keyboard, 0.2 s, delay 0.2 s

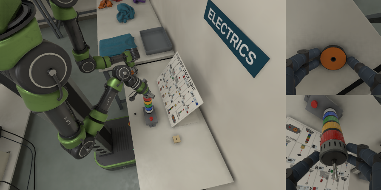R -43 697 479, 20 93 31, -78 -3 62, 45, tips 0 -31 145, 12 31 147, -12 29 147. L -183 931 876, 1 100 0, -77 0 64, 49, tips 0 33 145, 12 -32 147, -12 -33 147. Base. Camera 947, -8 83 56, 100 9 0

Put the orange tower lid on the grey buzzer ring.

R> a4 r8 s4 z12 thumb 0 -2 0 index 0 2 0 middle 0 4 0 L> x8 thumb 0 1 0 index 0 -3 0
